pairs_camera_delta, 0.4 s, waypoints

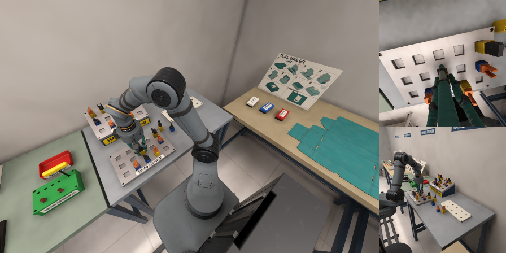R -265 130 692, -1 65 76, 33 -71 62, 30. Base. Camera 652, 0 -66 -75

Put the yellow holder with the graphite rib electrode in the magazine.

position x=+0 y=+0 z=+1 grip=+15 | base forward=+0 left=+0 turn_left=+0.0
